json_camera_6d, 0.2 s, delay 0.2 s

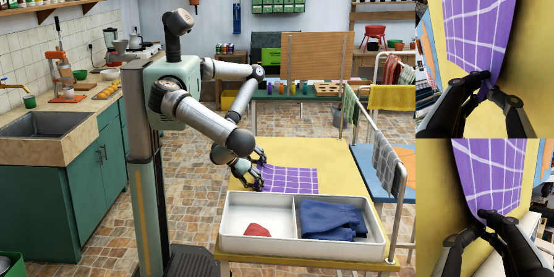R 221 202 1720, 72 68 13, 67 -64 -39, 0, tips 0 -8 146, 23 -4 145, 0 9 149, -23 -4 144. L 262 113 1936, 72 68 15, -67 63 39, 0, tips 0 2 145, 23 1 145, 0 -12 150, -23 1 145. Base. Camera 869, -4 -93 -37
{"right": {"position": [0.221, 0.202, 1.720], "rotation": [0.185, -0.369, 0.911, 0.665, -0.635, -0.392], "gripper": 0.000, "thumb": [0.000, -0.008, 0.146], "index": [0.023, -0.004, 0.145], "middle": [0.000, 0.009, 0.149], "ring": [-0.023, -0.004, 0.144]}, "left": {"position": [0.262, 0.113, 1.936], "rotation": [-0.176, 0.379, -0.908, -0.674, 0.626, 0.392], "gripper": 0.000, "thumb": [0.000, 0.002, 0.145], "index": [0.023, 0.001, 0.145], "middle": [0.000, -0.012, 0.150], "ring": [-0.023, 0.001, 0.145]}, "base": [0.000, 0.000, 0.000]}

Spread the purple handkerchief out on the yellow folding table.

{"right": {"position": [0.224, 0.200, 1.718], "rotation": [0.185, -0.370, 0.911, 0.674, -0.627, -0.391], "gripper": 0.000, "thumb": [0.000, 0.001, 0.141], "index": [0.023, -0.004, 0.145], "middle": [0.000, -0.002, 0.145], "ring": [-0.023, -0.004, 0.145]}, "left": {"position": [0.263, 0.112, 1.934], "rotation": [-0.176, 0.378, -0.909, -0.681, 0.621, 0.389], "gripper": 0.000, "thumb": [0.000, -0.007, 0.140], "index": [0.023, 0.001, 0.145], "middle": [0.000, 0.001, 0.145], "ring": [-0.023, 0.001, 0.145]}, "base": [0.000, 0.000, 0.000]}
